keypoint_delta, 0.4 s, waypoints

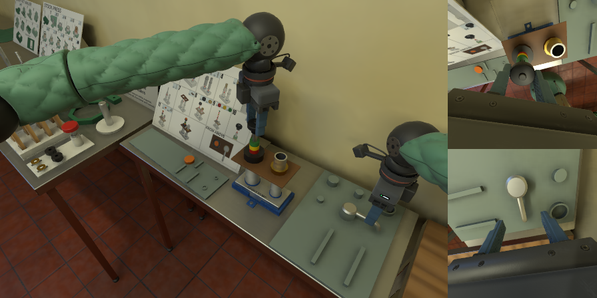R 345 557 380, 0 100 0, 64 0 77, 65. L 64 403 524, 0 100 1, 34 1 -94, 40. Base. Camera 637, -2 68 74, 100 3 0

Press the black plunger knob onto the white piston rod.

R501502501499499500499499500 L500516501499499505504499494 B500500500
